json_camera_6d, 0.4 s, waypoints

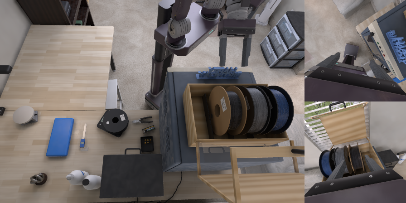R 294 -138 597, 0 99 14, -100 0 -5, 71. L 461 -400 833, -4 44 90, -69 64 -34, 110. Camera 2093, 4 -44 -90
{"right": {"position": [0.294, -0.138, 0.597], "rotation": [0.050, 0.143, -0.989, -0.999, 0.004, -0.050], "gripper": 0.071}, "left": {"position": [0.461, -0.400, 0.833], "rotation": [0.724, 0.633, -0.274, -0.688, 0.639, -0.343], "gripper": 0.110}}

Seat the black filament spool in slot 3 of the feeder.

{"done": true}
